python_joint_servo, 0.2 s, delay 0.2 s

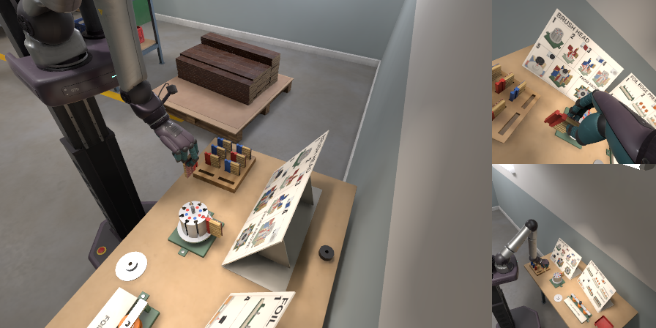R joints -13 51 2 133 0 -41 -1, 410 113 1049, 1 1 -100, 97 26 1, 7, tips 15 36 124, 25 57 126, 7 58 125, -10 43 56, -22 42 51. Torso joints 967. Base. Camera 925 -215 1625, -46 54 -71, 74 67 3
arm.servo_j([-0.234, 0.886, 0.029, 2.317, 0.002, -0.720, -0.017])
arm.gripper.move(0.007)
arm.move_thumb(0.015, 0.036, 0.124)
arm.move_index(0.025, 0.057, 0.126)
arm.move_middle(0.007, 0.058, 0.125)
arm.move_ring(-0.010, 0.043, 0.056)
arm.move_little(-0.022, 0.042, 0.051)
torso.move(0.967)
base.move(0.000, 0.000, 0.000)

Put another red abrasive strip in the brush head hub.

arm.servo_j([-0.388, 0.876, -0.024, 2.285, 0.614, -0.665, 0.061])
arm.gripper.move(0.000)
arm.move_thumb(0.018, 0.057, 0.116)
arm.move_index(0.022, 0.046, 0.121)
arm.move_middle(0.005, 0.047, 0.120)
arm.move_little(-0.021, 0.041, 0.051)
